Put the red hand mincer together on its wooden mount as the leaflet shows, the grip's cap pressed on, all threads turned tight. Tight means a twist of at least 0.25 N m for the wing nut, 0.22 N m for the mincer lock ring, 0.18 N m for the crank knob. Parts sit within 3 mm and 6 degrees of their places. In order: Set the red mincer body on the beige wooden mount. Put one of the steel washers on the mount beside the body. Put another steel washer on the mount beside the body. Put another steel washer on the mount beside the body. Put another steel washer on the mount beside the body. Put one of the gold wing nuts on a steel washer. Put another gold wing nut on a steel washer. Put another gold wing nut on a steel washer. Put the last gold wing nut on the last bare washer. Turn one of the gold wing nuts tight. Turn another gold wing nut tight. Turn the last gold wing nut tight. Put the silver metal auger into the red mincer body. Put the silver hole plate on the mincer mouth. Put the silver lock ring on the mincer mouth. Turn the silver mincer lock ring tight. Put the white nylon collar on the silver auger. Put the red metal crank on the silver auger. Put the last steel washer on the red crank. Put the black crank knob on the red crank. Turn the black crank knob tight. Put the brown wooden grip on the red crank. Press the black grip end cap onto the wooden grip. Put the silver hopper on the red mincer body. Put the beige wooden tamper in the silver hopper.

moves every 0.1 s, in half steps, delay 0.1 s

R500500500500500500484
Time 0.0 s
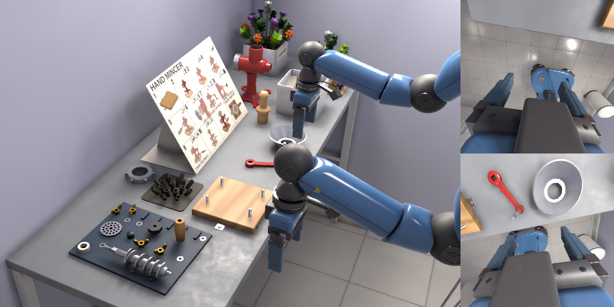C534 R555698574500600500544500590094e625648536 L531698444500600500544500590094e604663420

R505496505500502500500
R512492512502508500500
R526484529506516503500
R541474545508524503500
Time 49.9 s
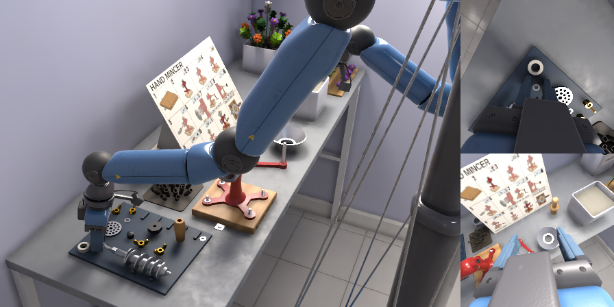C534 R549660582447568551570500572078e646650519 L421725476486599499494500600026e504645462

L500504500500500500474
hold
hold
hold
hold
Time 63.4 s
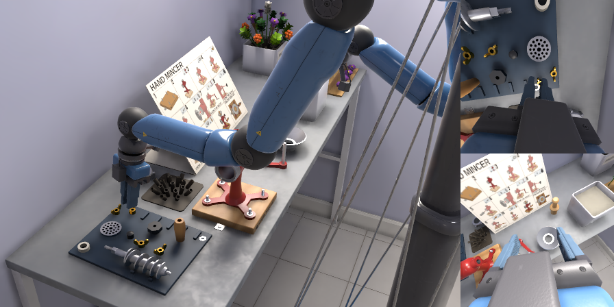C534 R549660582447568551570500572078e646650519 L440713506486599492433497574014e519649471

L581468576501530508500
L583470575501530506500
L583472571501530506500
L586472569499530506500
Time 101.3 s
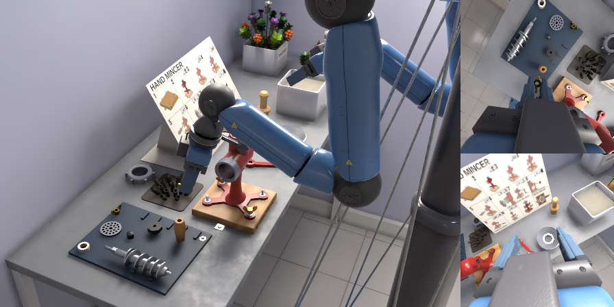C534 R549660582447568551570500572078e646650519 L481679480470596501505501600015e564652443

L598472559499520496500
L600478557498520498500
L599488553498522500500
L595498550498522500500
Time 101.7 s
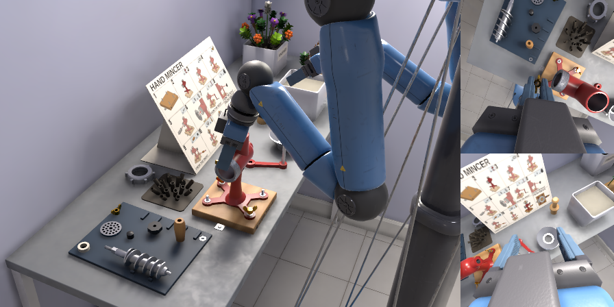C534 R549660582447568551570500572078e646650519 L500673492472596503518502598015e562650433

L593514552500524502500
L590528556503526507500
L579548560505528507500
L564568565505528507500
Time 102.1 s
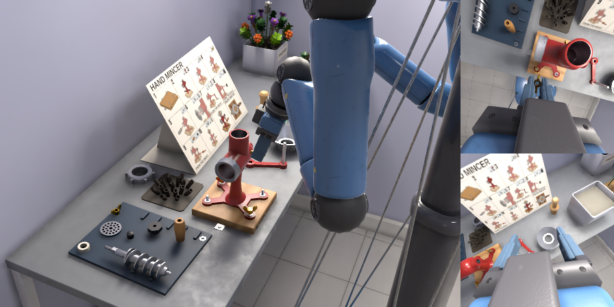C534 R549660582447568551570500572078e646650519 L520675503470595508535504594015e549649425

L537584567507524505500
L513594565508522503500
L491592553506516501500
L477582541504510499500
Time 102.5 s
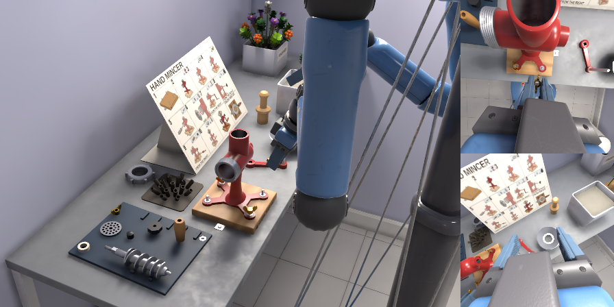C534 R549660582447568551570500572078e646650519 L528695518468593518553502585015e543651429

L475568526
L484556513502502500500
L491540507
L497520504
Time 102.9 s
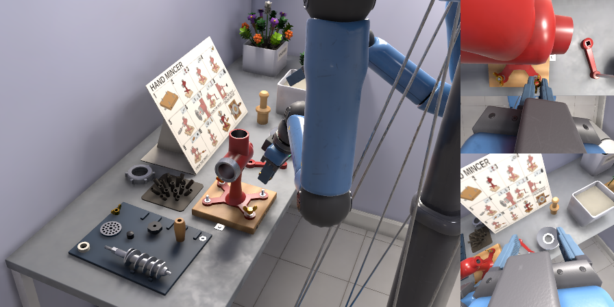C534 R549660582447568551570500572078e646650519 L524709523469593520555500583015e545651431

L500508500
hold
L500500500
hold
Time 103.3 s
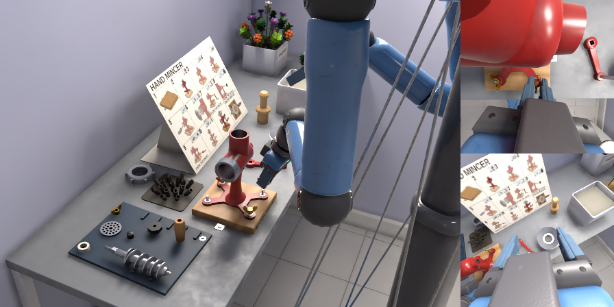C534 R549660582447568551570500572078e646650519 L524711523469593521555500583015e545651431

hold
L501504496500502500500
L503510494500504500500
L503512496
L500512498
L498510500
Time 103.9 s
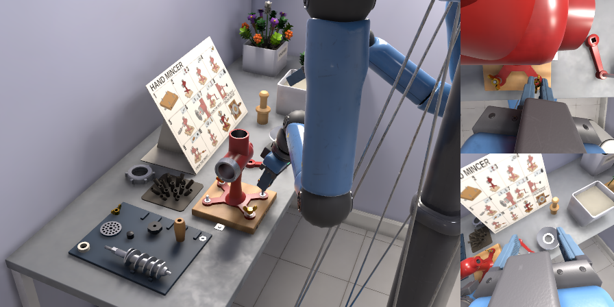C534 R549660582447568551570500572078e646650519 L524713523469593521557500582015e545651431

L496508501
L498506502
L500508500
L500512500
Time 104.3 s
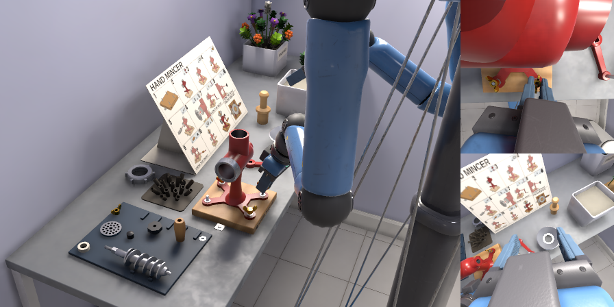C534 R549660582447568551570500572078e646650519 L523715523469593521557500582015e545651431

L500512500
L500510500
L500506500
hold
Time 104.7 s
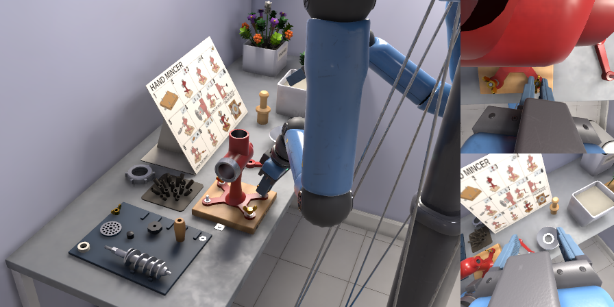C534 R549660582447568551570500572078e646650519 L524717523469593521557500582015e545651431

L500504500
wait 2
L500504500500500500510
L500504500500500500508
hold
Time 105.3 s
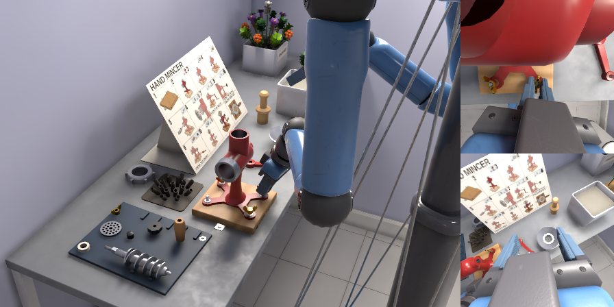C534 R549660581447568551570500572078e646650519 L524717523469593521557500582015e545651431

hold
hold
hold
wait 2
L500484500
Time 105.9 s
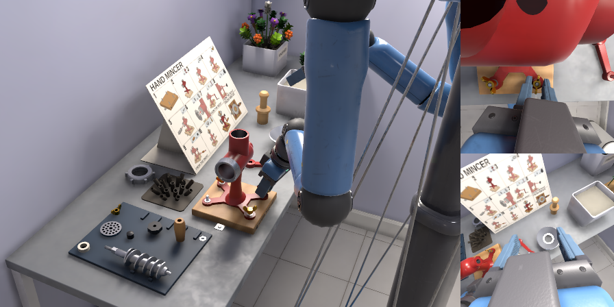C534 R549660582447568551570500572078e646650519 L524718523469593521557500582023e545651431

L502468502500502498504
L514456514500514488500
L528450527501530480500
L538454539505542472500
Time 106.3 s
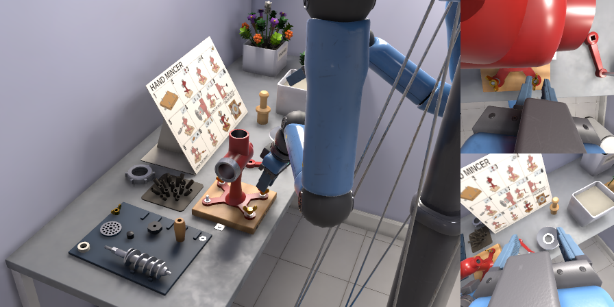C534 R549660582447568551570500572078e646650519 L525712524474594523560498580027e546651431

L543460548507550469500
L542460554511552469500
L539460555513552470500
L535460557513554470500
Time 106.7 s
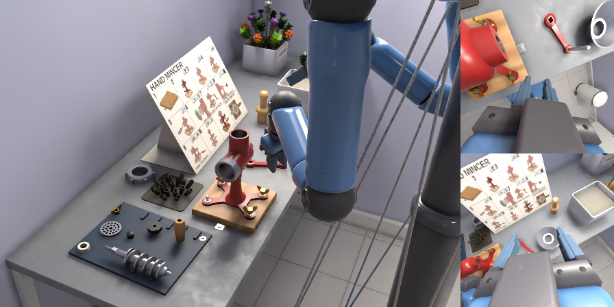C534 R549660582447568551570500572078e646650519 L535701535509594533584475549027e548653440

L531462558513554470500
L522462561515554470500
L514464559515554470500
L503468557515554472500
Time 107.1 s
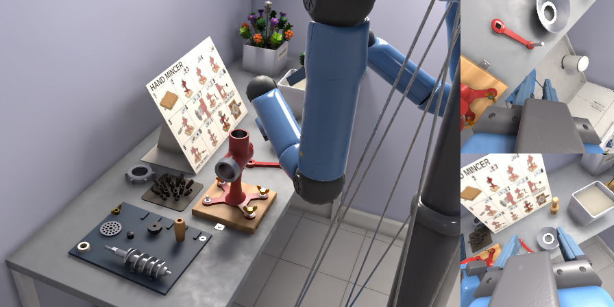C534 R549660582447568551570500572078e646650519 L541693547539586533588455513027e545654453

L491470553515554472500
L480468547517552470500
L469474537517546472500
L447506513507532483500
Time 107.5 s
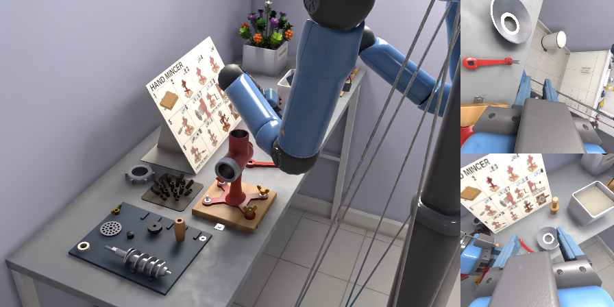C534 R549660582447568551570500572078e646650519 L538686560571568518570436468027e531650480

L427538486495516493500
L416550468485494504500
L411548461478474512500
L413540461473460516500
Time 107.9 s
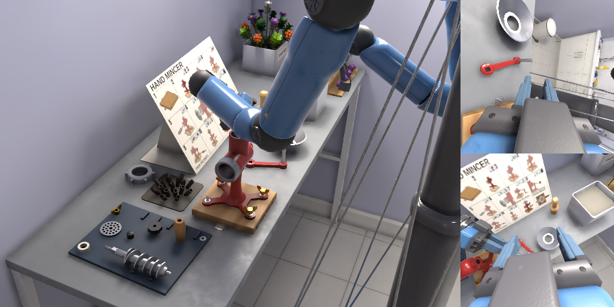C534 R549660582447568551570500572078e646650519 L524692558575565510564431465027e524647485

L419532464473450518500
L420526468475444518500
L424522469477444516500
L426520467477444516500
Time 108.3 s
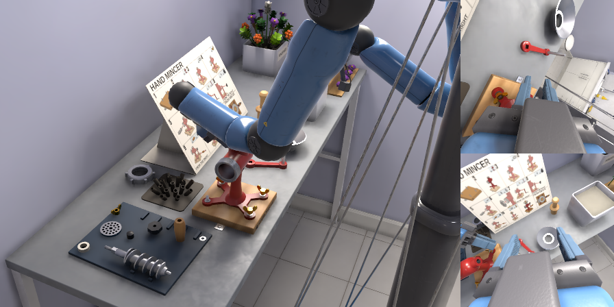C534 R549660582447568551570500572078e646650518 L505699550562576520577436504027e523649479

L426518467479442515500
L426516467481442515500
L426516467479442515500
L428516468479442515500
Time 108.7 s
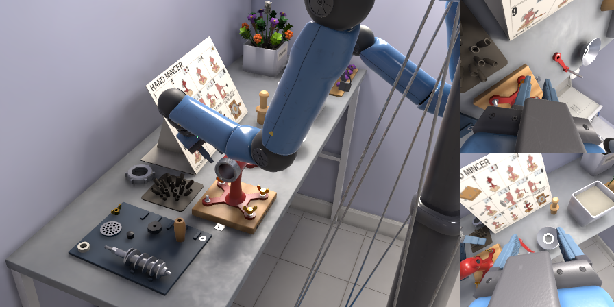C534 R549660582447568551570500572078e646650519 L487704542538587531570451552027e525651471

L429514466481444515500
L429514464481444515500
L429514464479442515500
L427514462479442515500
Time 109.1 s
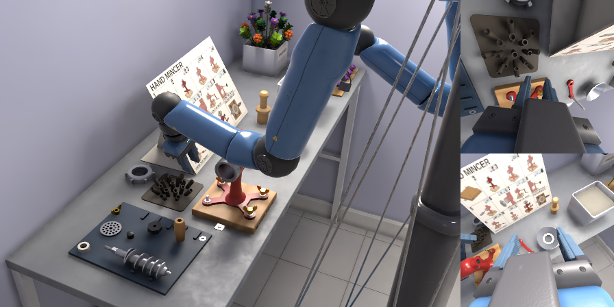C534 R549660582447568551570500572078e646650519 L470707534515595528543468584027e525651469

L427512462481442515500
L429512462481442515500
L430512460479442515500
L430512460479442515500
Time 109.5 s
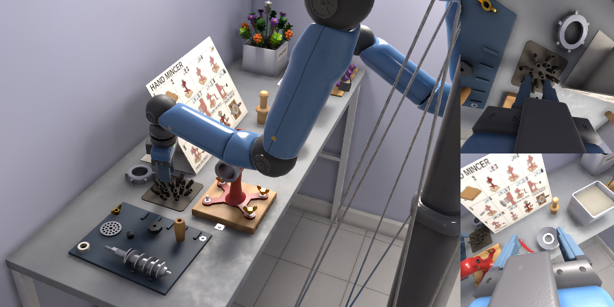C534 R549660582447568551570500572078e646650519 L456710526496598518509483598027e524651469

L432512460481444515500
L434510461481444515500
L436510459481444515500
L440508462483446515500
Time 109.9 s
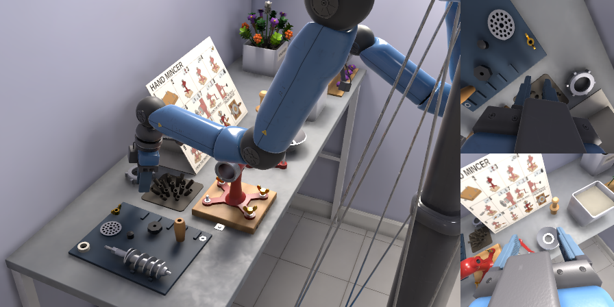C534 R549660582447568551570500572078e646650519 L439713516481598495462497592027e515647475

L445504463483450515500
L457500468488458514500
L469498477490468512500
L482498485493482507500
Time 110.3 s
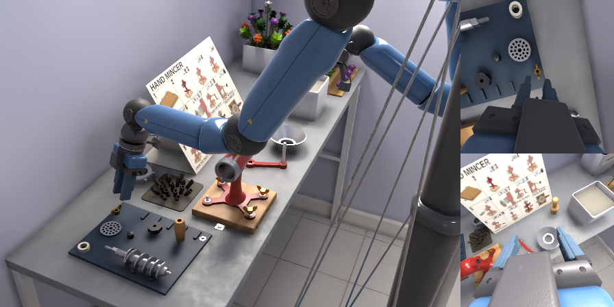C534 R549660582447568551570500572078e646650519 L429714509476594478435500576027e509644478

L491498494497492504500
hold
L500500500
hold
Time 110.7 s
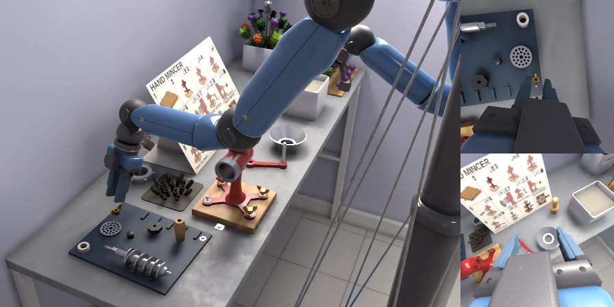C534 R549660582447568551570500572078e646650519 L426714507474593473428500569027e506642480

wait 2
L500510498500498500500
L500520498
L498528498500498502500
L498534498
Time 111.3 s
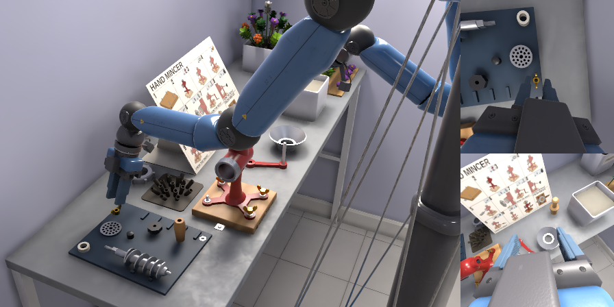C534 R549660582447568551570500572078e646650519 L426717507474593472427500568027e505642481

L500532498
L500526500
L500518500
L500508500
